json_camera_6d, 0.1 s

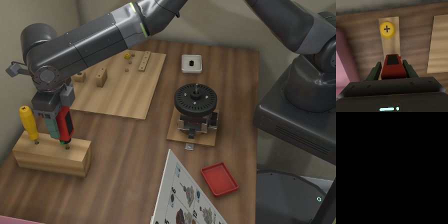R -261 27 925, -2 71 70, 19 -69 70, 60. Camera 1633, 1 -71 -70
{"arm": {"position": [-0.261, 0.027, 0.925], "rotation": [-0.981, -0.153, 0.123, 0.195, -0.685, 0.702], "gripper": 0.060}}

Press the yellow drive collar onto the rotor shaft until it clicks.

{"arm": {"position": [-0.260, 0.002, 0.900], "rotation": [-0.981, -0.153, 0.123, 0.195, -0.685, 0.702], "gripper": 0.060}}
